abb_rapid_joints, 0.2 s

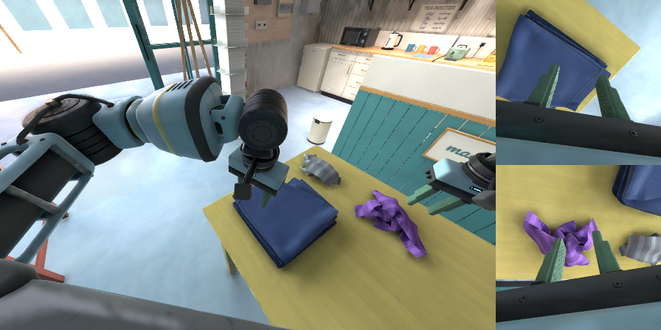R joints 92 71 -60 108 90 -94 57, 466 -383 1016, 11 12 -99, 36 92 15, 37. L joints 117 18 -85 108 94 -99 66, 413 35 1041, 6 6 -100, 41 91 8, 50. Torso joints 448. Base. Head 9 43. Camera 171 12 1368, 72 11 -68, 15 -99 0
T_ROB_R: MoveAbsJ [92.3,70.8,-60.2,108.0,89.7,-93.6,57.1], vmax, fine, tool0;
T_ROB_R: g_MoveTo 36.9;
T_ROB_L: MoveAbsJ [116.9,18.2,-84.6,108.2,93.7,-98.5,66.0], vmax, fine, tool0;
T_ROB_L: g_MoveTo 50.4;
Set_torso [448.2];
Set_base [0.0,0.0,0.0];
Set_head [8.5,42.9];

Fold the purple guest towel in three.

T_ROB_R: MoveAbsJ [90.7,72.5,-60.8,107.3,89.4,-93.3,47.7], vmax, fine, tool0;
Set_base [-0.1,-0.2,0.0];
